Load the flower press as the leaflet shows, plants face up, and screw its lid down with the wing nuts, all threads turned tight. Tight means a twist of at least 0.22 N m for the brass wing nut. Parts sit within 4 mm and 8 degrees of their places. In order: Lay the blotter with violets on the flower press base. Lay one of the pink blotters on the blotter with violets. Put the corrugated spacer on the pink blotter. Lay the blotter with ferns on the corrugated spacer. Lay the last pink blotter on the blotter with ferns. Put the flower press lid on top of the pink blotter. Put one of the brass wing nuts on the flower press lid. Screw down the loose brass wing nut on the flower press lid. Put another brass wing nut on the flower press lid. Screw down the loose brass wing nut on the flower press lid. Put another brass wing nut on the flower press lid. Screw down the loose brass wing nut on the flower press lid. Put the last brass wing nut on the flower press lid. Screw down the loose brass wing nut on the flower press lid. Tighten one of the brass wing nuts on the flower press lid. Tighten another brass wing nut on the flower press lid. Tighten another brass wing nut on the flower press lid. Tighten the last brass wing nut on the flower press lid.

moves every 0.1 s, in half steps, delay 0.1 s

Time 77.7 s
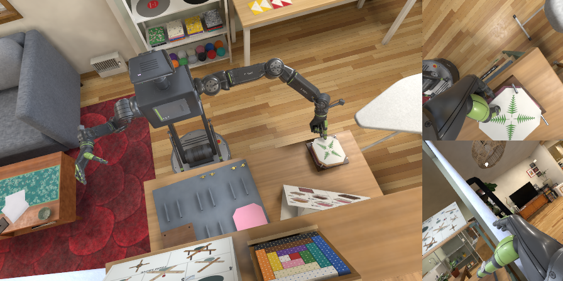C565 R332750335578508439444467424096t515488623i521606624m504606625r487607622l472604602e313815428 L609828395515550415509413451010t515469625i515433626m506456574r490459566l479461560e541753457

L487490523i501503500
L477484524i500502500
L462478518t500498500i500502500e489468540
L446474510t500494500i500507500
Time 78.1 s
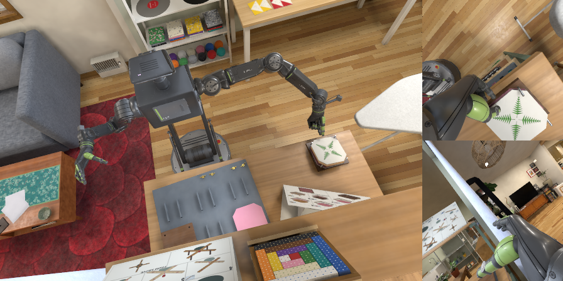C565 R332750335578508439444467424096t515488623i521606624m504606625r487607622l472604602e313815428 L604825400515550415509414451008t515469625i515436626m506456574r490459566l479461560e539746465

L434472499
L427478483t500495500i501507500
L426486464t500495500i501507500
L429492450t500495500i501507500
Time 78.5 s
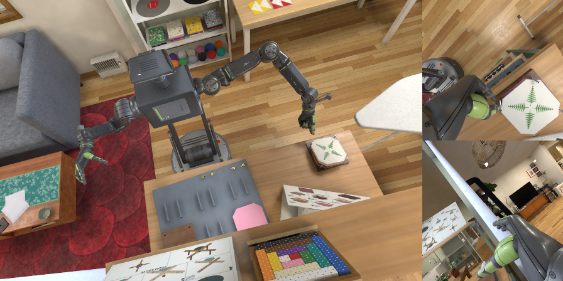C565 R331750335578508438444467424096t515488623i521606624m504606625r487607622l472604602e313815428 L591821398515550415509413451000t515463625i516443626m506456574r490459566l479461560e536739471

L433494443t500495500
L446496446500494500500t500495498i501506498l500500499
L466498451500482500500t501490496i502510496m500500498r500500498l500499498
L483500453500472500500t500495498i500504499m500500497r500500497l501500497
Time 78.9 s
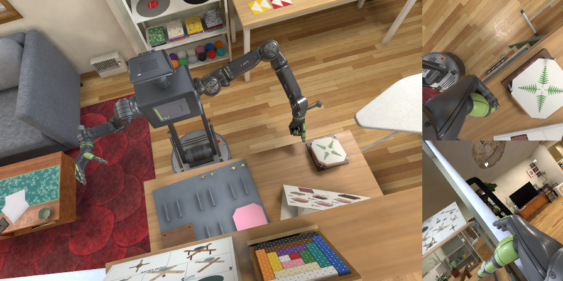C565 R331750335578508438444467424096t515488623i521606624m504606625r487607622l472604602e313815428 L579820387518550415510413451000t515461625i517450625m506456574r490459566l478461559e536736470

L492502454500466500500t500495499i499500500r500500498l501500498
L496502454500464500500t500495499i500499500m501500500r500500501l501500500
L500502452500464500500t500494498i500502499m500500501r500500501l500500501
L504502454500464500500i501502499m501500500
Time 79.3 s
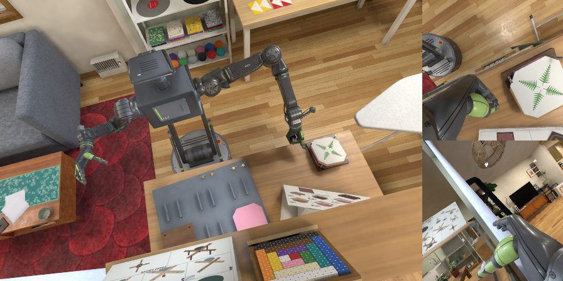C565 R331750335578508439444467424096t515488623i521606624m504606625r487607622l472604602e313815428 L578820378538550422522414455000t515461625i517449625m506456572r490460564l479461558e538739465

L504502454498464499500t500497499i500499500m500500501
L503500455498466499500r500500501
L503500463500470500500l500500501
L503500471500478500500
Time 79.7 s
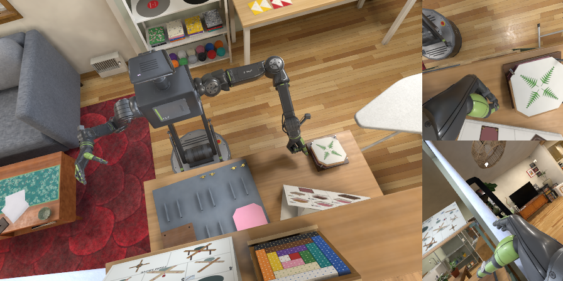C565 R331750335578508439444467424096t515488623i521606624m504606625r487607622l472604602e313815428 L580821368556550434533413462000t514462625i517450625m507457573r490460565l479461558e541750457

L501500478500484500500
L499498486500490500500
Lm500500501
hold
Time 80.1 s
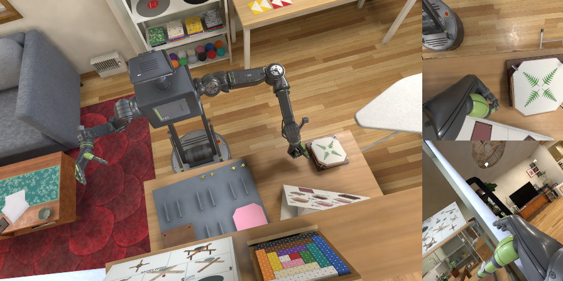C565 R331750335578508439444467424096t515488623i521606624m504606625r487607622l472604602e313815428 L580821365563550441537414465000t514462625i517450625m506457573r490460565l479461559e542757452

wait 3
L500500500
Li500498500
L497500501
hold
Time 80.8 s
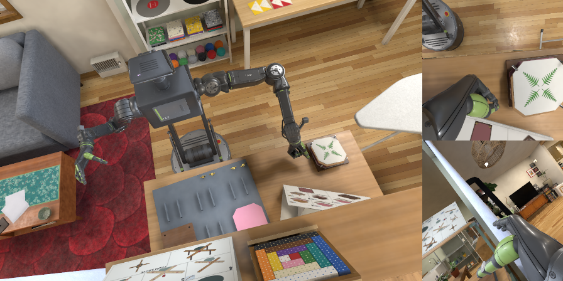C565 R331750335578508439444467424096t515488623i521606624m504606625r487607622l472604602e313815428 L580822365563550440537414465000t514462625i517450625m506457574r490460565l479461559e542757452

Lt500497499
hold
hold
Lt500496499
hold
hold
hold
Lt500497499
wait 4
Lt500496499m500500499
hold
L505500496
L517504487
L528506475
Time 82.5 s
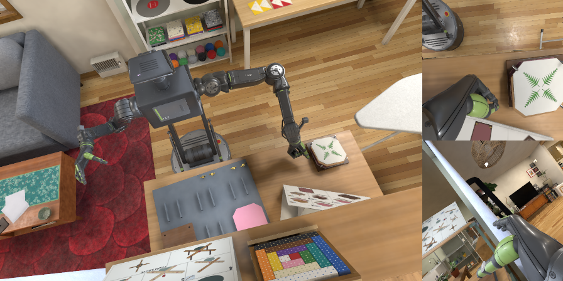C565 R331750335578508439444467424096t515488623i521606624m504606625r487607622l472604602e313815428 L581822364563550440537414465000t514461625i517450625m506456573r490460565l479461559e542759451

L533508471t500497499
L532508472
L526506478
L519502488
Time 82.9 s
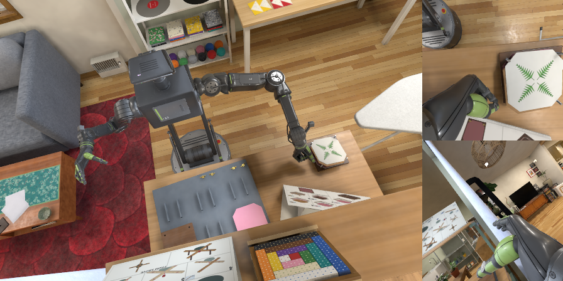C565 R332750335578508439444467424096t515488623i521606624m504606625r487607622l472604602e313815428 L588824359562551440537414465000t514462625i517450625m506456573r490460565l479461559e542764446

L514500499
L510498506
L508498509
L507500508
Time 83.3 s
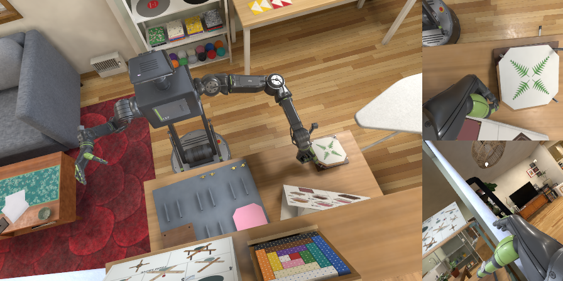C565 R331750335578508439444467424096t515488623i521606624m504606625r487607622l472604602e313815428 L591825358562550440537414465000t514462625i517450625m506457573r490460565l479461559e542766443

L505502507
L505502507
L505502507
L503502506
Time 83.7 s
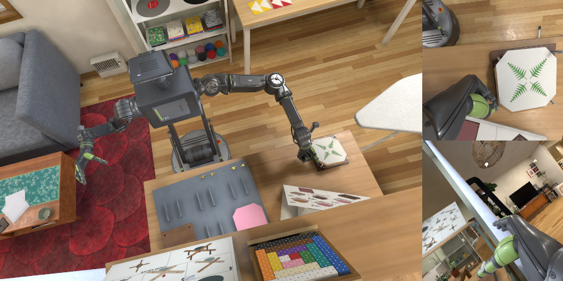C565 R331750335578508439444467424096t515488623i521606624m504606625r487607622l472604602e313815428 L593825360562550440537414465000t514462625i517450625m506457573r490460565l479461559e542765444

hold
hold
L499502502t501495499i500500499
L497508501t501494499r500500499l500500499
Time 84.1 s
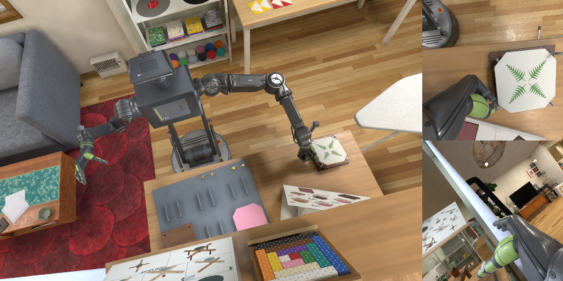C565 R331750335578508439444467424096t515488623i521606624m504606625r487607622l472604602e313815428 L593826360563550440537414465000t514462625i517450625m506457573r490460565l479461559e542765445

L496512500i500501500
L494510499t501496499i500499500
L488506500t501496499r500500501l501500500
L480500502t501491497i501506498m500500498r500500499l501500499
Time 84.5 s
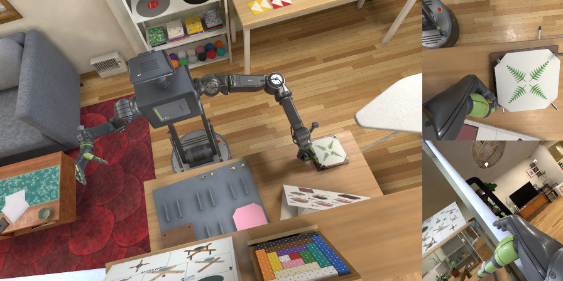C565 R331750335578508439444467424096t515488623i521606624m504606625r487607622l472604602e313815428 L593828361563550441537414465000t514461625i517449625m506457573r490460564l478461558e542766445

L476492505t501495499i500501500
L474484508t501496499m499500500r499500500l500499500
L471478511t501492498i500504499m500500501r500500501l500500501
L471476511t502482494i502516494m500500498r500499498l500499498
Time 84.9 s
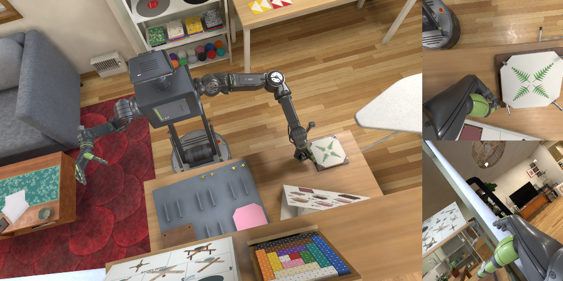C565 R332750335578508439444467424096t515488623i521606624m504606625r487607622l472604602e313815428 L588827362563550440536414466000t514460625i517449626m506456572r490460564l479461557e542763447

L480484507t502485495i502513495r500500497
Lt501496499i500503499m500500497r500500497
L498498499t501499499i498498500m500500497r500500498l500500498
Lt501499499m500500501r500500501l500501501
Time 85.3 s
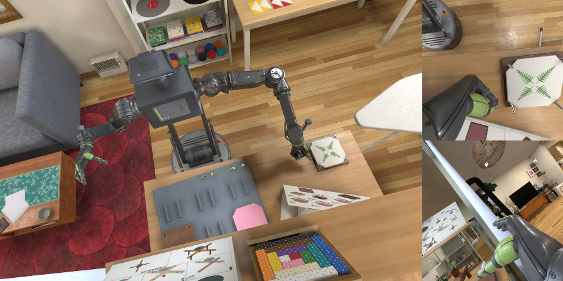C565 R331750335578508439444467424096t515488623i521606624m504606625r487607622l472604602e313815428 L584824363563550440537414465000t513459625i518450625m506456570r490459562l479460556e542760450

Lt501498499m500500503r500500503l500501502
Lt501497499i500499500m500500504l500501503
Lt501496499m500500503r500500503
L499496497l501500502
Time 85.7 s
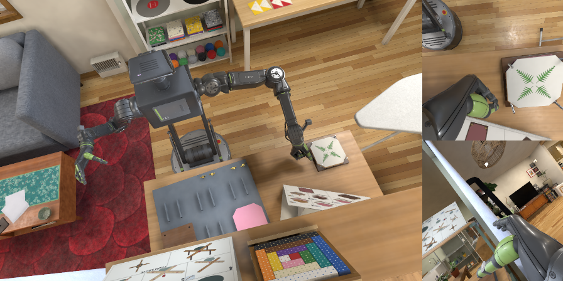C565 R331750335578508439444467424096t515488623i521606624m504606625r487607622l472604602e313815428 L584824363563550440537414465000t514461625i517450625m506457572r490459564l478461558e542760450

hold
Lm500500501
hold
hold
hold
Lt501497499
Li500498500
hold
Lt501496499
Li500499500
hold
hold
Li500498500
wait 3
L486478504t501497499
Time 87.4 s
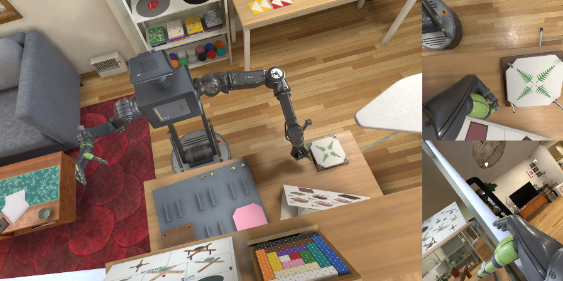C565 R331750335578508439444467424096t515488623i521606624m504606625r487607622l472604602e313815428 L584824363563550440537414465000t514461625i518450625m506457574r490460565l479461559e542760450

L471460506
L454448504501502498500t501500499i500495501
L438450492501506498500t501506499i499486502
L424466472500510500500t500510499i498482502r500500501
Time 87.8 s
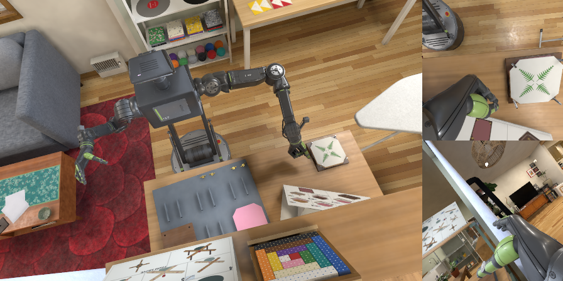C565 R332750335578508439444467424096t515488623i521606624m504606625r487607622l472604602e313815428 L579817364562550440536414465000t514462624i518450625m506457574r490460565l479461559e542757452

L414488453501516503500t500509500i498487500
L412500445502518501500e502532460
L411502442502518501500t501501501e500534452
L411500442502520501500e498538448
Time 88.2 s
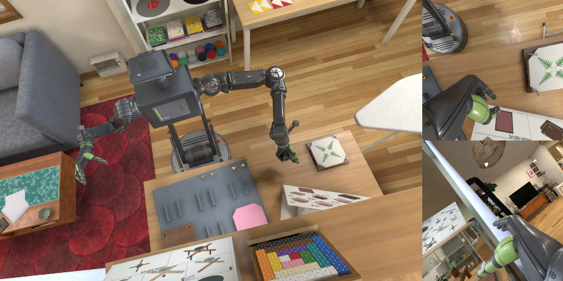C565 R331750335578508439444467424096t515488623i521606624m504606625r487607622l472604602e313815428 L561813355555551434533414461009t514471624i516437627m506457574r490460566l479461559e542760448

L410502444502520501500i499500500e493544443
L410502444502518501500t500499500i499500500
L410500444502518501500
L410502444502520501500
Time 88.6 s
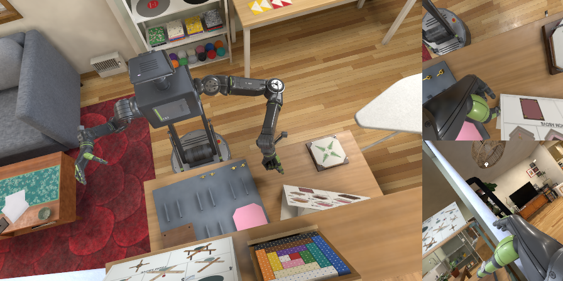C565 R331750335578508439444467424096t515488623i521606624m504606625r487607622l472604602e313815428 L541814343545552428527415456010t515471625i515436626m506457574r490460566l479461559e541769436

L412502445500520500500
L413502443500518500500
L412500445502518501500
L412500445502518501500
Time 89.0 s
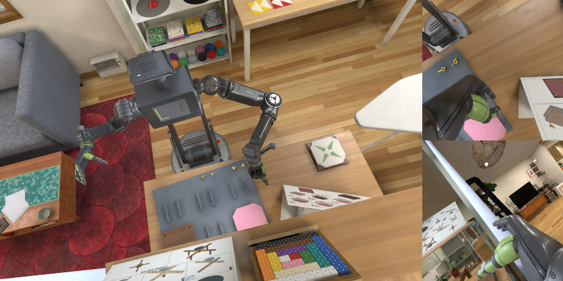C565 R331750334578508439444467424096t515488623i521606624m504606625r487607622l472604602e313815428 L522814330534553422521415451009t515470625i515436626m506457574r490460566l479461559e537777420

L417500448502518501500
L429500455502516501500t500499500
L440500463502512501500
L457500475499510502500
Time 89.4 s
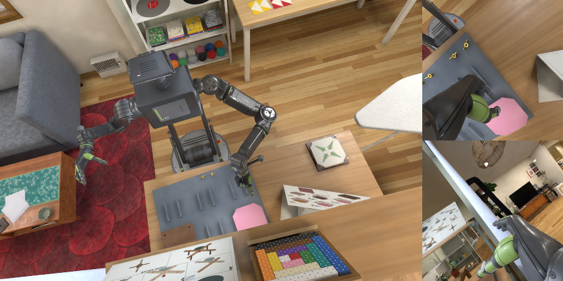C565 R331750334578508438444467424096t515488623i521606624m504606625r487607622l472604602e313815428 L504815318524554420515416448009t515470625i515436626m506457574r490460566l479461559e529781405

L471500483
L486500492500504500500
hold
hold
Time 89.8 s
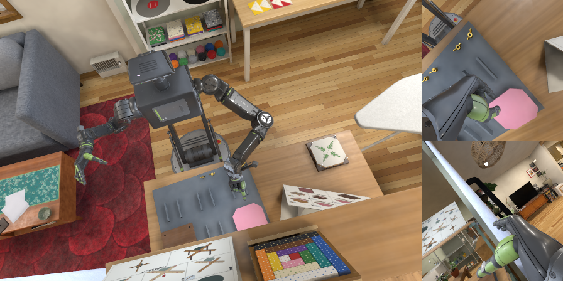C565 R331750334578508439444467424096t515488623i521606624m504606625r487607622l472604602e313815428 L496815314520555419512416447009t515469624i515436626m506457574r490460566l479461559e525782400

hold
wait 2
L502498504
hold
hold
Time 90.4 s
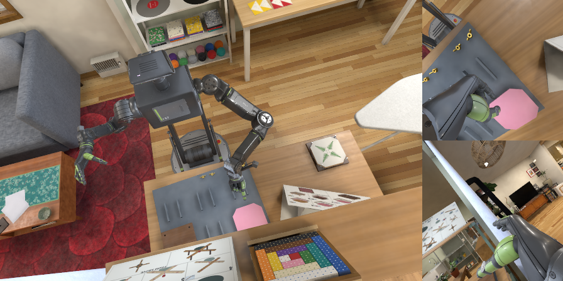C565 R331750334578508439444467424096t515488623i521606624m504606625r487607622l472604602e313815428 L496815314519555419512416447009t515469624i515436626m506457574r490460566l479461559e525782400

L501500503
hold
L500502500
L500516496497500501500
L502532489494502499500
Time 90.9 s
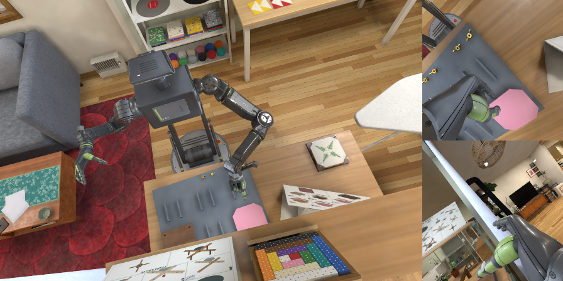C565 R331750334578508439444467424096t515488623i521606624m504606625r487607622l472604602e313815428 L496816314519554418512416447009t515469625i515436626m506457574r490460566l479461559e525783401

L502542485494504499500
L502544485494504499500
L503540488
L503532490498502499500
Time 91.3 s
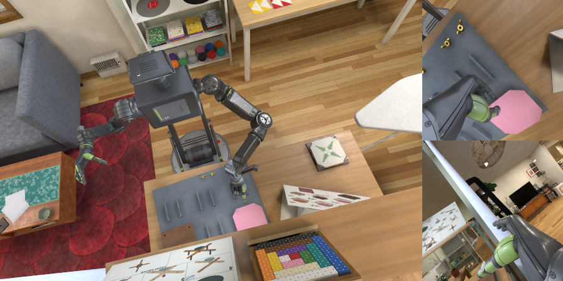C565 R331750334578508439444467424096t515488623i521606624m504606625r487607622l472604602e313815428 L497825311518551416510414450009t515469624i515436626m506457574r490460566l479461559e524787401

L502528492
L502524492
L503514488
L504504481
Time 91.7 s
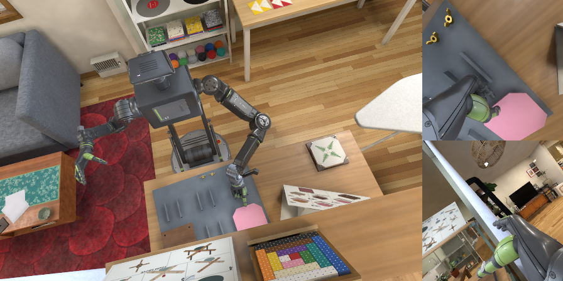C565 R331750334578508439444467424096t515488623i521606624m504606625r487607622l472604602e313815428 L497831309517551415510414450009t515469624i515436626m506457574r490460566l479461559e522788401

L506498478
L506498478
L505498480
L506498482
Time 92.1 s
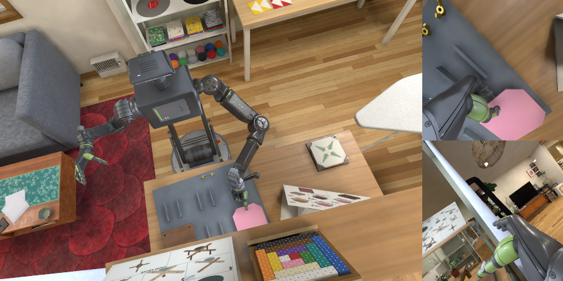C565 R331750334578508439444467424096t515488623i521606624m504606625r487607622l472604602e313815428 L498832303517551415510414450009t515469624i515436626m506457574r490460566l479461559e520788397

L504498489
hold
hold
Lt500495500i500505500
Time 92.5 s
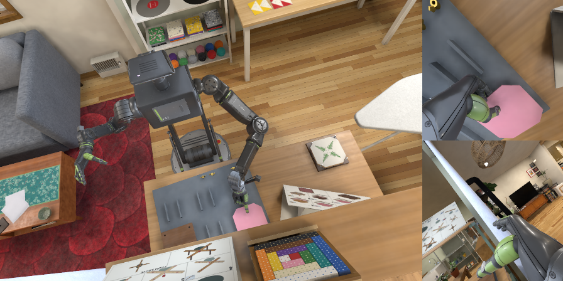C565 R331750334578508439444467424096t515488623i521606624m504606625r487607622l472604602e313815428 L499832301517551415510414450009t515469624i515436626m506457574r490460566l479461559e519788396

hold
Lt500495500i501506500
Lt500495500i501506500
Lt500495500i501506500
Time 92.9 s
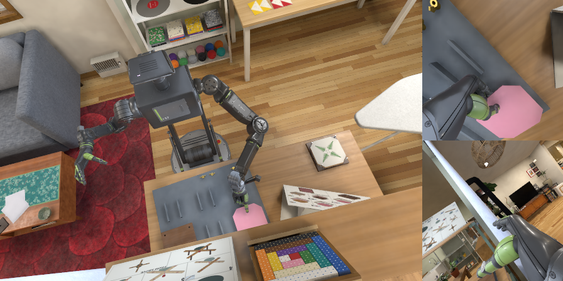C565 R331750334578508439444467424096t515488623i521606624m504606625r487607622l472604602e313815428 L499832301517550415510414450000t515464625i516442626m506457574r490460566l479461559e519788396

Lt500495500i501506500
Lt501496498i501505498
Lt501489496i502511496m500500498r500500498l500500498
Lt502483493i503515493m500500497r500500497
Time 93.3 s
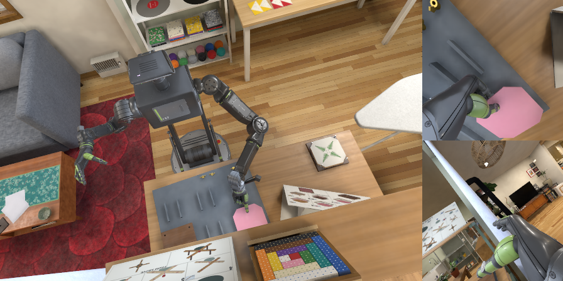C565 R331750334578508439444467424096t515488623i521606624m504606625r487607622l472604602e313815428 L499831301517550415510414451000t515464625i517445626m506457574r490460566l479461559e519788396

Lt502482493i502514494m500500497l500500497
Lm500500497r500500497
Lt501484494m500500497r500500497l501499498
Lm500500497l501499498
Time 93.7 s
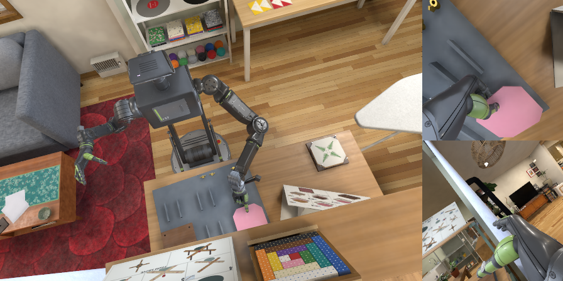C565 R331750334578508439444467424096t515488623i521606624m504606625r487607622l472604602e313815428 L499831301517550415510413451000t515462624i517447625m506456570r490460562l479461556e519788396

Lm500500497r500500497l501499498
hold
L499496502t502484494m500500497r499500497l500500498
L499488502
L501476503m500500497r500499498l499500498
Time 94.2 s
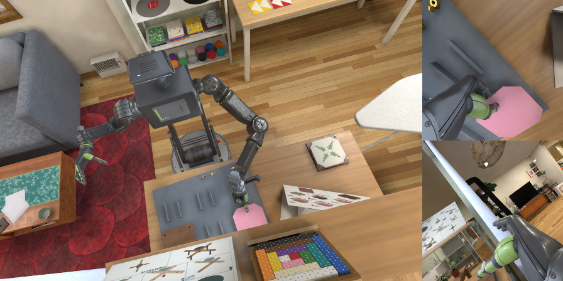C565 R331750334578508439444467424096t515488623i521606624m504606625r487607622l472604602e313815428 L499831301517550415510413451000t515462624i517447625m506456566r490460559l479460553e519788396

L502468501
L500462500
L499450502t502484494m500499499r499499499l500499499
L501434503
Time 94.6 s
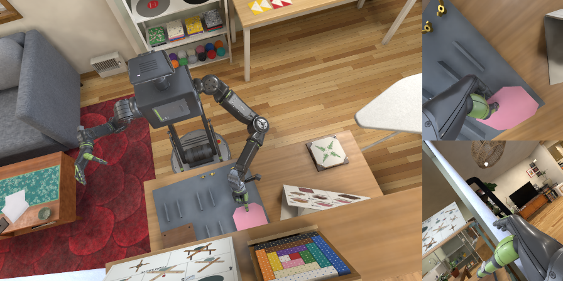C565 R331750334579508439444467424096t515488623i521606624m504606625r487607622l472604602e313815428 L499826301517550415510414451000t515461624i517448625m506456564r490459557l478460552e520786395

L503422502
L513412501i502511496r500499499
L539422500
L569442500
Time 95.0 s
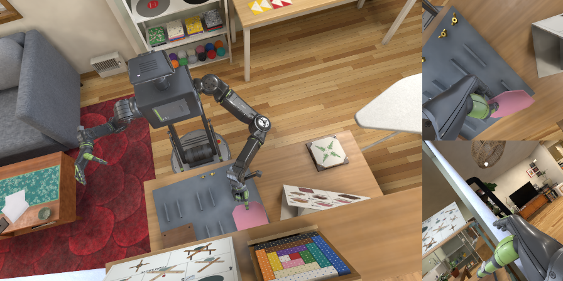C565 R331750334579508439444467424096t515488623i521606624m504606625r487607622l472604602e313815428 L500810301517550415510414450000t515461624i517448624m506455563r490458556l478459551e522779393

L591468502
L603488506
L606496517
L602498531498502499500
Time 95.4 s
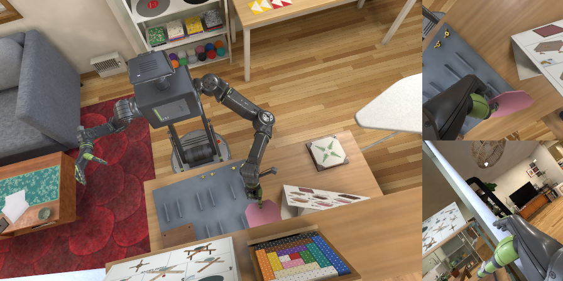C565 R331750334579508439444467424096t515488623i521606624m504606625r487607622l472604602e313815428 L518802301517551415510414450000t515461624i517448625m506455563r490457556l478459551e527774397

L598496542
L593498551
L592498557500500500500t504484494
L588496560500502500500
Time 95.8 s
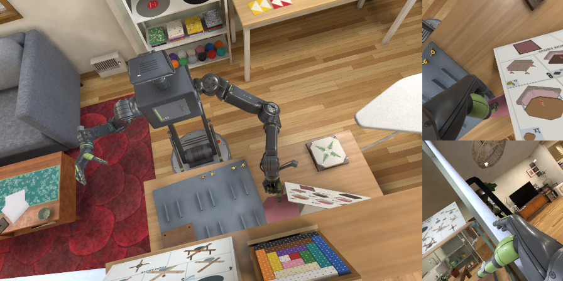C565 R331750334579508439444467424096t515488623i521606624m504606625r487607622l472604602e313815428 L539802309517550415509413451000t514461624i517448625m506455563r490457556l478459551e534772409

L586496563
L585496565
L584498567
L581498567500502500500
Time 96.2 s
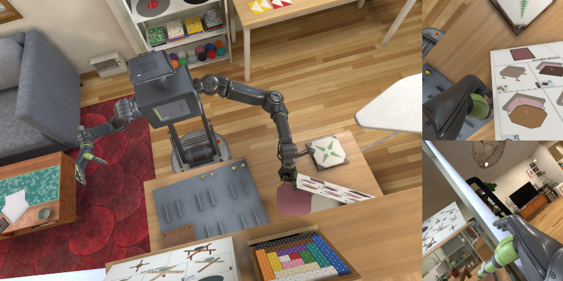C565 R331750334579508439444467424096t515488623i521606624m504606625r487607622l472604602e313815428 L558802322516550415508413451000t514460624i517448625m506455563r490457556l478459551e539769422

L579498571
L576496572
L574496575t507485494
L572498579
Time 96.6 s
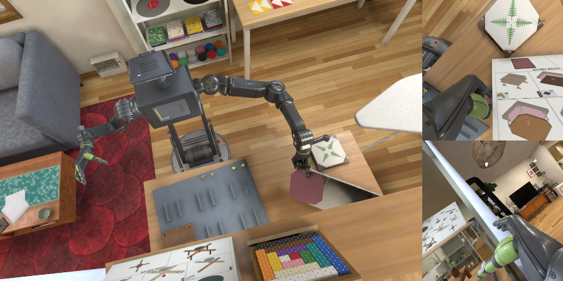C565 R331750334579508439444467424096t515488623i521606624m504606625r487607622l472604602e313815428 L575802337515550415508413451000t512459623i517447625m506455563r490457556l478459551e542765434

L569498581499502502500
L565500584
L563500587t509486495
L557500590503500499500
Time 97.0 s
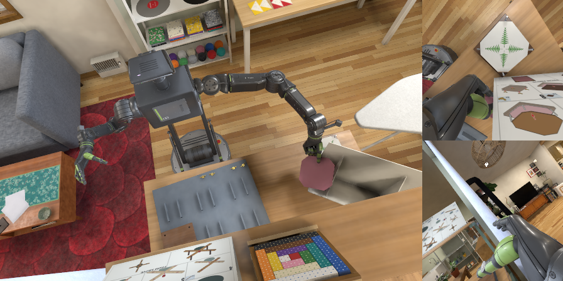C565 R331750335579508439444467424096t515488623i521606624m504606625r487607622l472604602e313815428 L592802357514549414508413452000t512459623i517447625m506455563r490457556l478459551e543758448

L548498592
L539498592
L529496586
L521496576502502501500
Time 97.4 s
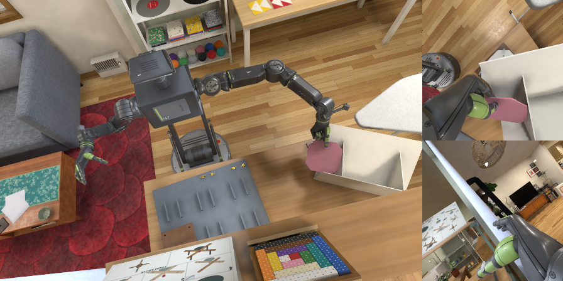C565 R332750335579508439444467424096t515488623i521606624m504606625r487607622l472604602e313815428 L603802377514550414507413451000t514459623i517447625m506455563r490457556l478459551e541749458

L511498557
L506500542
L501498522
L499498506
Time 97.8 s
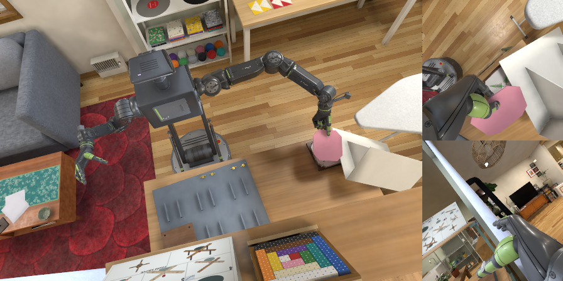C565 R331750335578508439444467424096t515488623i521606624m504606625r487607622l472604602e313815428 L606802388513550415507414450000t519459623i517446625m506455563r490457556l478459551e540745462

L498498499500500500500t501487495
hold
hold
hold
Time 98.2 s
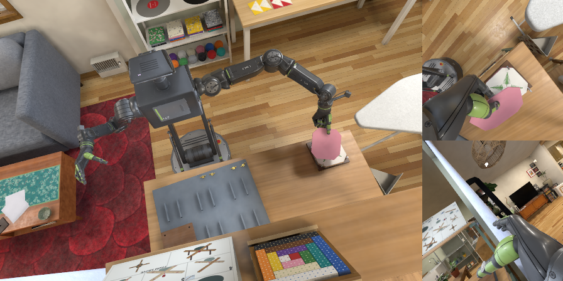C565 R332750335578508439444467424096t515488623i521606624m504606625r487607622l472604602e313815428 L606802389513550415507414450000t518459624i517446625m506455563r490457556l478459551e540744462

hold
hold
hold
L499502497503496495500
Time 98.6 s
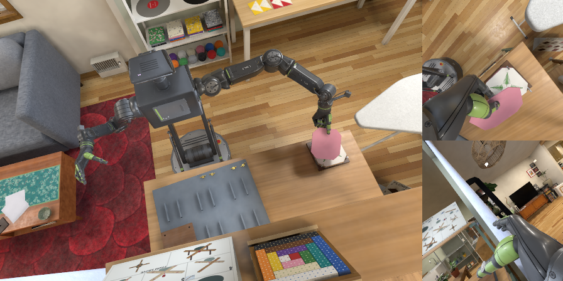C565 R332750335578508439444467424096t515488623i521606624m504606625r487607622l472604602e313815428 L606802389513550415507414450000t518459624i517446625m506455563r490457556l478459551e540744462

L500504496503490490500t500487495i502514494
L500506493506486485500
L500506493508482482500
L502508492510480478500
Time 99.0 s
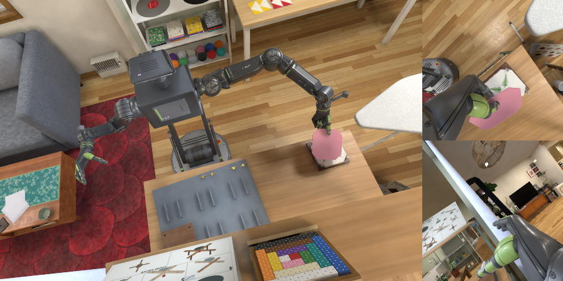C565 R332750335578508439444467424096t515488623i521606624m504606625r487607622l472604602e313815428 L607803389522552417505415448000t517459624i516447625m506455563r490457556l478459551e539742463

L503508490513480477500
L502508489511480481500
L502506492509482484500
L501504494508486486500
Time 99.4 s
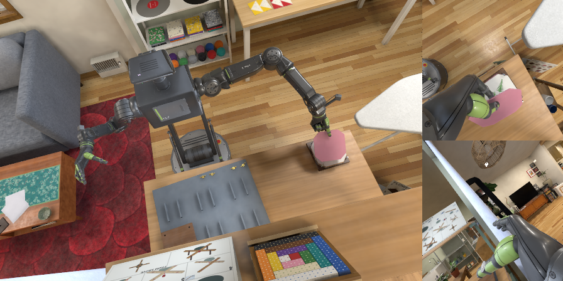C565 R332750335578508439444467424096t515488623i521606624m504606625r487607622l472604602e313815428 L608805387543553427500419441000t517459624i516447625m506455563r490457556l478459551e540742462

L500502496506490490500
L500500496503494495500
hold
hold
